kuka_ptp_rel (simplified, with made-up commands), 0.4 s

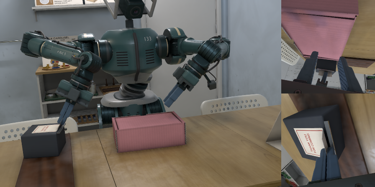R joints 108 42 -115 89 78 -96 53, 528 -345 112, 7 -52 -85, 17 85 -50, 0. L joints 89 17 -85 53 126 -77 -72, 575 1 144, -15 -65 -74, 97 -25 2, 38. Torso joints 259. Base. Camera 1559 -310 398, -95 21 -21, 23 97 -6

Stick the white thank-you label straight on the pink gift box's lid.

R: PTP_REL {A1 6.12, A2 5.44, A3 0.99, A4 3.41, A5 1.26, A6 0.18, A7 -4.16}
R: GRIP(0.5)
L: PTP_REL {A1 -0.06, A2 -0.02, A3 -0.04, A4 0.06, A5 -0.05, A6 0.10, A7 0.02}
SET_torso({t1 1.0})
